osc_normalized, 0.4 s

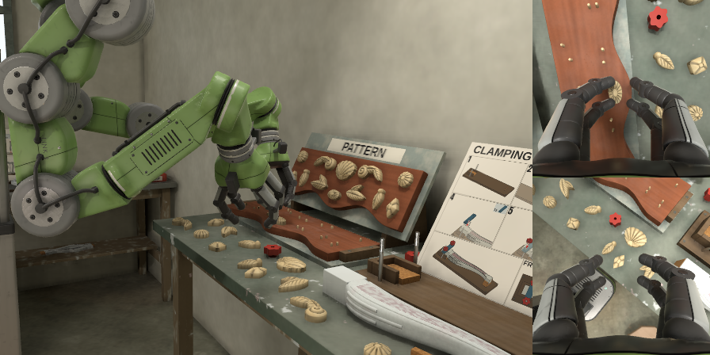R 340 -176 139, 43 36 -83, 65 -76 0, 50, tips 18 -33 147, 18 32 147, -18 32 147, -18 -32 147. L 541 77 88, -2 -33 -94, -99 13 -2, 20, tips 18 19 147, 18 -17 147, -18 -17 147, -18 16 147. Base. Camera -114 -1001 371, 49 85 -17, 87 -50 2

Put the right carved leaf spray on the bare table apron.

[-0.015, 0.000, 0.005, 0.000, 0.000, 0.000, 0.22, 0.000, 0.000, 0.000, 0.000, 0.000, 0.000, 0.000, 0.000, 0.000, 0.000, 0.000, 0.000, -0.439, 0.319, -0.019, 0.382, -0.134, -0.499, 0.31, 0.000, 0.000, 0.000, 0.000, 0.000, 0.000, 0.000, 0.000, 0.000, 0.000, 0.000, 0.000, 0.000, 0.001, 0.000]
